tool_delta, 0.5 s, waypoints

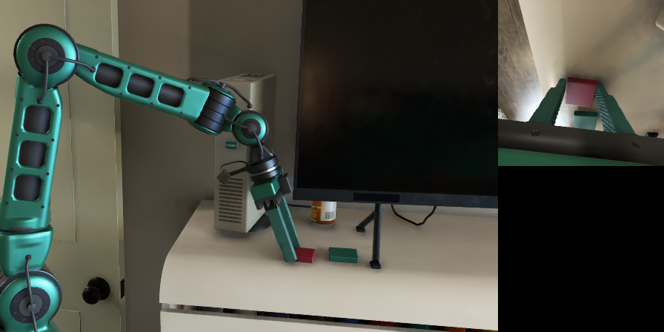R 104 462 1110, 36 93 -8, 22 0 98, 52. Camera 478, 1 25 97, 100 -3 0

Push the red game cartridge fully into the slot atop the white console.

R501502500500500500487
